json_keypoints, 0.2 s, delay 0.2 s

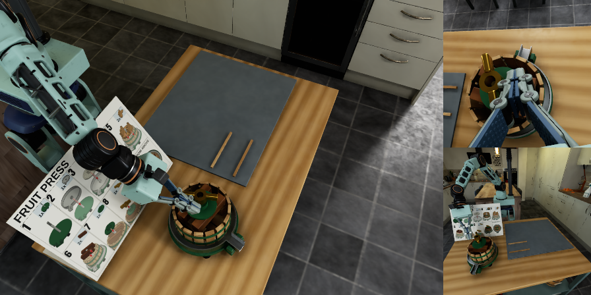R 724 -205 1082, 62 18 -76, 28 -96 0, 0. Base. Camera 948 -500 1867, -25 51 -82, 90 43 0
{"arm": {"points": [649.8, -226.8, 1173.3, 721.3, -195.5, 1081.6, 726.9, -214.6, 1081.6]}, "base": [0.0, 0.0, 0.000]}

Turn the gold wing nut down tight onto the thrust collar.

{"arm": {"points": [607.7, -184.6, 1170.1, 679.2, -153.3, 1078.4, 684.9, -172.4, 1078.4]}, "base": [0.0, 0.1, 0.000]}
